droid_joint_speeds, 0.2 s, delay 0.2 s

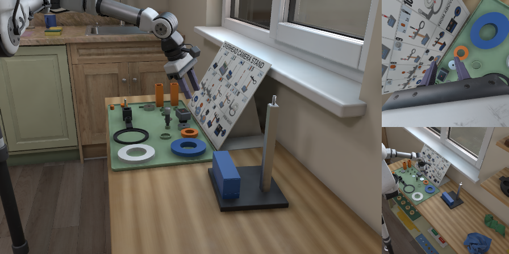R joints -92 102 102 110 94 55 -165, 690 310 154, 38 6 -92, -52 -81 -27, 42. Torso joints 682. Base. Camera 630 -788 492, 5 92 -39, 100 -5 1

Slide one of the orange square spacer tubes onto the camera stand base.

[-0.26, -0.22, -0.04, -0.39, -0.12, -0.21, 0.08, 0.62, 0.000, 0.000, 0.000, 0.00]
